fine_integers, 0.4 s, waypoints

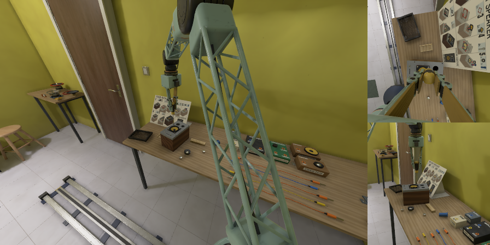R 883 -93 315, 0 0 -100, 41 -91 0, 30. Base. Head -24 32. Camera 62 174 722, 77 -34 -54, -40 -92 0
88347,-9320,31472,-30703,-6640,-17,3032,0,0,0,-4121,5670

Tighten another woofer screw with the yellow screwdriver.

88243,-9057,31472,-26982,-16077,-11,2207,-5,-2,3,-4117,5675
